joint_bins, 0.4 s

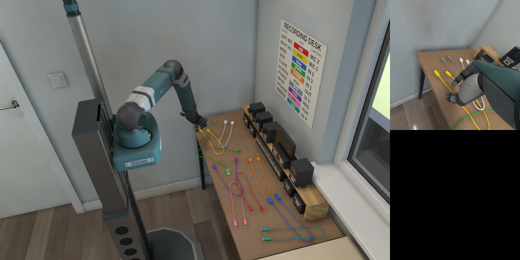R joints -51 76 90 -23 25, 406 473 95, -17 20 -97, 85 52 -4, 11, tips 15 29 124, 16 65 125, 7 44 75. Torso joints 826. Base. Camera 168 -997 1219, 11 79 -60, 97 -21 -9

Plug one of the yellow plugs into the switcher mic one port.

128 141 115 108 167 29 128 128 128 128 128 128 128 128 128 128 128 128 128
